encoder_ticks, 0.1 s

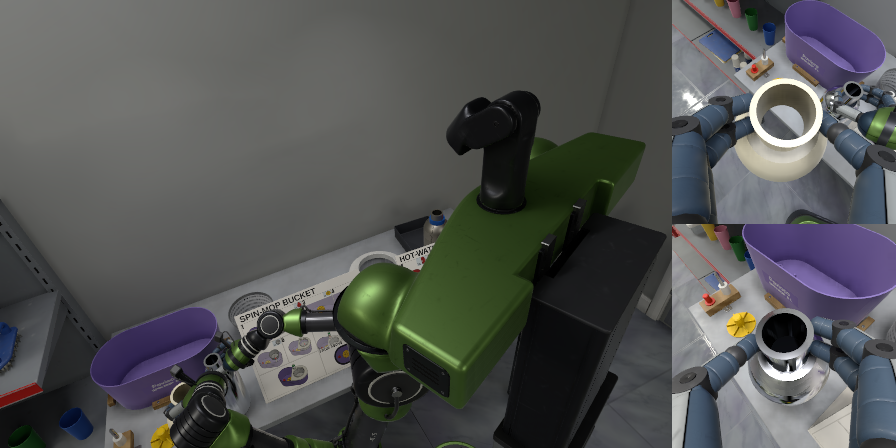R joints -43 38 55 45 -42 62, 648 347 237, 72 41 -56, 49 -87 1, 43, tips 0 -29 146, 12 31 147, -12 30 147. L joints 51 10 135 65 -109 81, 475 463 404, 73 23 -65, 30 -95 -1, 49, tips 0 35 145, 12 -32 146, -12 -32 146. Torso joints 633. Base. Camera -191 503 1205, 62 -51 -60, -70 -70 -14
1555,2479,2679,2558,1571,2751,43,0,-29,146,12,31,147,-12,30,147,2625,2161,3584,2787,806,2971,49,0,35,145,12,-32,146,-12,-32,146,633,0,0,2048

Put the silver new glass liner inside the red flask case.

1555,2478,2679,2558,1571,2752,24,0,6,129,12,2,137,-12,1,137,2625,2161,3584,2787,805,2972,35,0,-1,133,12,-3,135,-12,-4,136,633,0,0,2048
